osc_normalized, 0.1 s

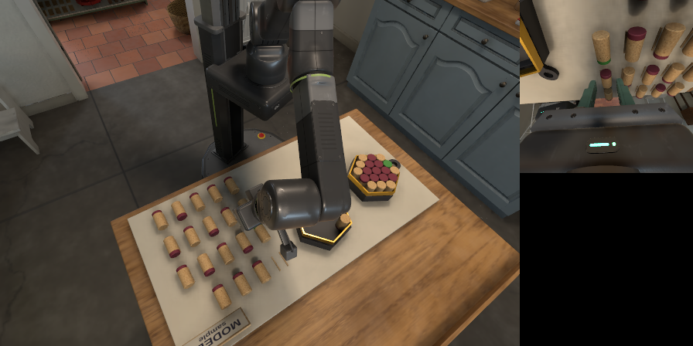R 392 -473 62, -43 15 -89, -33 -94 0, 36. Base. Camera 565 -695 632, -32 45 -83, 77 63 4

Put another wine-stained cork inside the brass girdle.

[0.004, 0.003, -0.062, 0.027, 0.104, -0.001, 0.34, 0.000, 0.000, 0.000]
